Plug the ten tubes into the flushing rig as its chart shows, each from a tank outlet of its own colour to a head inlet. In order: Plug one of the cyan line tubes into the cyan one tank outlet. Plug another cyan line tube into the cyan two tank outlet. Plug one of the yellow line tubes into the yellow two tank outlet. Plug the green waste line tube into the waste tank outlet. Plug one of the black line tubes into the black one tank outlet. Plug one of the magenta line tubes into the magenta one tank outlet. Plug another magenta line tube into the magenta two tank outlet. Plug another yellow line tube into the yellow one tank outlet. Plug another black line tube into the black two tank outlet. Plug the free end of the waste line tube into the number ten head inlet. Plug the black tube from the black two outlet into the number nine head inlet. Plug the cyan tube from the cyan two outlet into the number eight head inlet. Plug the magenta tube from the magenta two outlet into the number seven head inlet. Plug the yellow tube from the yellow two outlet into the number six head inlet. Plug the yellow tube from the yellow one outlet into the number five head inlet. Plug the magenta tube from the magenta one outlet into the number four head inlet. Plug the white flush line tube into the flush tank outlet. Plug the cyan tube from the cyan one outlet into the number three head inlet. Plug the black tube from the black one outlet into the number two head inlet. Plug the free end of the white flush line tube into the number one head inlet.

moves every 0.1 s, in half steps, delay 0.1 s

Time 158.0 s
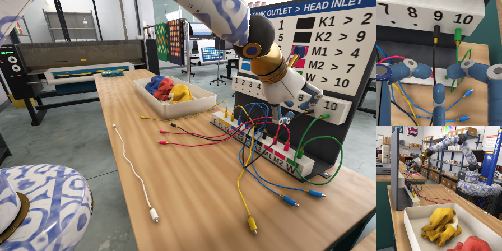C526 R569545361562572533514531406024t500480632i517510633m483510632e461462325

R446506442539534547500
R444510440535534550500
R448520440528534553500
R466544444516536556500
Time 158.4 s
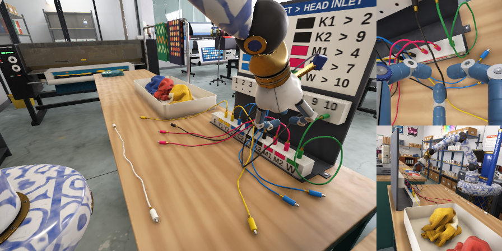C526 R557547349546579540477554419024t500480632i517510632m483510632e458457318

R487570450504536559500
R505588458490536557500
R514596461478536554500
R518588464465534542500
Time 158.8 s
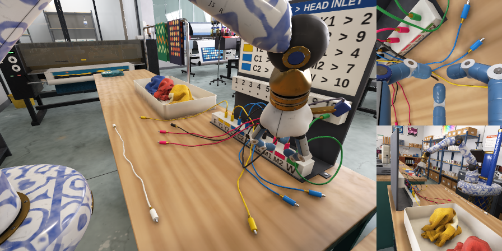C526 R554562339520593531437537431024t500480632i517510632m483510632e466465322

R518574466458530534500
R515552473463522522500
R510534481474516513500
R505516490485508504500
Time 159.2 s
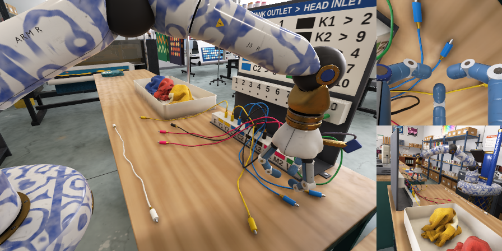C526 R557577332502600504420504440024t500480632i517510632m483510632e478486331

R500506496494502501500
hold
hold
R498522502502494500500
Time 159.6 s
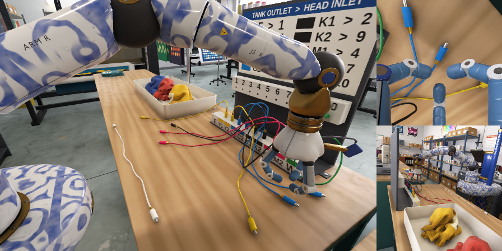C526 R557578331500600499419500442024t500480632i517510632m483510632e480490333

R494544503502488500500
R494554501500490500500
R496550502500494498500
R498538502
